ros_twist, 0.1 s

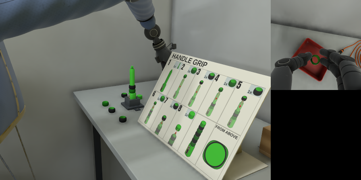R 818 417 84, 48 4 -88, 38 -91 16, 21, tips 0 -22 177, 15 19 177, -15 23 179. Camera 521 -776 431, 7 94 -32, 100 -8 0

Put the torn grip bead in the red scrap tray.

twist: {linear: {x: 0.015, y: 0.002, z: -0.047}, angular: {x: 0.00, y: 0.00, z: 0.00}}
gripper: {position: 0.007}
thumb: {thumb_x: 0.000, thumb_y: 0.000, thumb_z: 0.000}
index: {index_x: 0.000, index_y: 0.000, index_z: 0.000}
middle: {middle_x: 0.000, middle_y: 0.000, middle_z: 0.000}
